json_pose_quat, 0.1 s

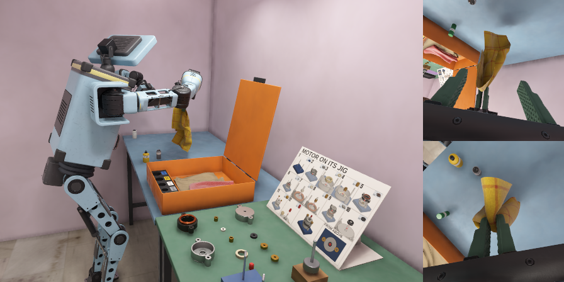R 529 36 315, -19 15 -97, 60 80 1, 11. L 419 240 340, 35 -64 -68, 87 49 0, 77. Base. Camera -284 -1569 642, 52 81 -28, 85 -53 5
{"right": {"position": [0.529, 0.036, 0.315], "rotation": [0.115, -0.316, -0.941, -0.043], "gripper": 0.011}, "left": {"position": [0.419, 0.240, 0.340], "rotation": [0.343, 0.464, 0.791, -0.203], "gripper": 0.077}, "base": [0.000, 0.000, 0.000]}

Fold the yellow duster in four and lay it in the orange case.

{"right": {"position": [0.527, 0.032, 0.328], "rotation": [0.134, -0.367, -0.918, -0.061], "gripper": 0.006}, "left": {"position": [0.422, 0.222, 0.359], "rotation": [0.368, 0.458, 0.780, -0.216]}}
